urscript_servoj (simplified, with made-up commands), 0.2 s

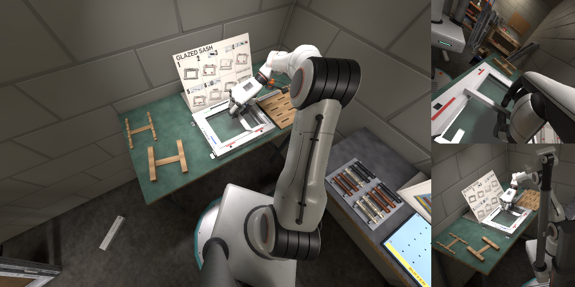R joints -12 42 81 2 110 -172, 529 236 56, -15 13 -98, -72 67 19, 6, tips 25 45 154, 26 81 157, 9 64 89, -15 61 79, -31 59 72. Torso joints 470. Base. Camera 4 178 698, 46 15 -87, 32 -95 0
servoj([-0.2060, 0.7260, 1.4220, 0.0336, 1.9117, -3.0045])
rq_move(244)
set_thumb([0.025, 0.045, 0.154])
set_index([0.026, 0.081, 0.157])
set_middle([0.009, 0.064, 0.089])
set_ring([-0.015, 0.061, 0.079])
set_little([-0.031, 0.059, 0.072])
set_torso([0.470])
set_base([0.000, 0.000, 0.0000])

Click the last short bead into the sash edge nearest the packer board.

servoj([-0.2053, 0.7322, 1.4223, 0.0362, 1.9056, -3.0057])
rq_move(255)
set_thumb([0.025, 0.049, 0.153])
set_index([0.028, 0.073, 0.153])
set_ring([-0.015, 0.061, 0.080])
set_base([0.000, 0.000, -0.0001])
